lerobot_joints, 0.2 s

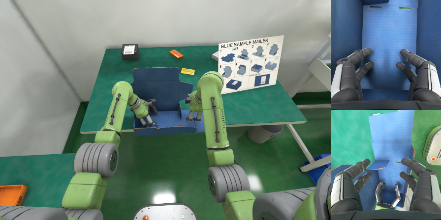R joints -3 -14 66 70 53 -132 -124, 544 -153 124, 29 9 -95, -96 6 -29, 69, tips 19 -43 147, 18 43 146, -18 42 146, -18 -44 146. L joints -5 5 66 19 61 -106 38, 571 38 26, 1 -46 -89, -100 0 -1, 64, tips 18 40 147, 18 -41 147, -18 -38 147, -18 35 146. Torso joints 684. Base. Camera 103 -4 722, 60 -3 -80, -5 -100 0
{"right_j1.pos": -3.2, "right_j2.pos": -13.7, "right_j3.pos": 65.6, "right_j4.pos": 70.3, "right_j5.pos": 52.9, "right_j6.pos": -132.4, "right_j7.pos": -123.5, "right_grip.pos": 55, "right_thumb_x.pos": 18.8, "right_thumb_y.pos": -42.5, "right_thumb_z.pos": 146.6, "right_index_x.pos": 18.4, "right_index_y.pos": 42.9, "right_index_z.pos": 146.4, "right_middle_x.pos": -18.4, "right_middle_y.pos": 42.4, "right_middle_z.pos": 146.1, "right_ring_x.pos": -18.4, "right_ring_y.pos": -43.5, "right_ring_z.pos": 146.4, "left_j1.pos": -5.0, "left_j2.pos": 5.2, "left_j3.pos": 66.1, "left_j4.pos": 19.2, "left_j5.pos": 61.0, "left_j6.pos": -106.1, "left_j7.pos": 38.3, "left_grip.pos": 51, "left_thumb_x.pos": 18.3, "left_thumb_y.pos": 39.9, "left_thumb_z.pos": 146.6, "left_index_x.pos": 18.4, "left_index_y.pos": -40.6, "left_index_z.pos": 147.0, "left_middle_x.pos": -18.4, "left_middle_y.pos": -37.5, "left_middle_z.pos": 146.8, "left_ring_x.pos": -18.4, "left_ring_y.pos": 34.8, "left_ring_z.pos": 146.1, "t1.pos": 683.5, "forward.pos": 0.0, "left.pos": 0.0, "turn_left.pos": 0.0}

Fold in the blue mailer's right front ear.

{"right_j1.pos": -4.2, "right_j2.pos": -19.7, "right_j3.pos": 64.8, "right_j4.pos": 76.7, "right_j5.pos": 47.8, "right_j6.pos": -132.9, "right_j7.pos": -126.3, "right_grip.pos": 56, "right_thumb_x.pos": 18.8, "right_thumb_y.pos": -42.7, "right_thumb_z.pos": 146.6, "right_index_x.pos": 18.4, "right_index_y.pos": 43.4, "right_index_z.pos": 146.3, "right_middle_x.pos": -18.4, "right_middle_y.pos": 42.7, "right_middle_z.pos": 146.1, "right_ring_x.pos": -18.4, "right_ring_y.pos": -43.5, "right_ring_z.pos": 146.4, "left_j1.pos": -4.9, "left_j2.pos": 5.3, "left_j3.pos": 63.9, "left_j4.pos": 19.3, "left_j5.pos": 60.7, "left_j6.pos": -104.5, "left_j7.pos": 36.5, "left_grip.pos": 51, "left_thumb_x.pos": 18.3, "left_thumb_y.pos": 39.9, "left_thumb_z.pos": 146.6, "left_index_x.pos": 18.4, "left_index_y.pos": -40.5, "left_index_z.pos": 147.1, "left_middle_x.pos": -18.4, "left_middle_y.pos": -46.9, "left_middle_z.pos": 147.8, "left_ring_x.pos": -18.4, "left_ring_y.pos": 42.0, "left_ring_z.pos": 148.1, "t1.pos": 682.3, "forward.pos": -0.1, "left.pos": 0.0, "turn_left.pos": 0.0}
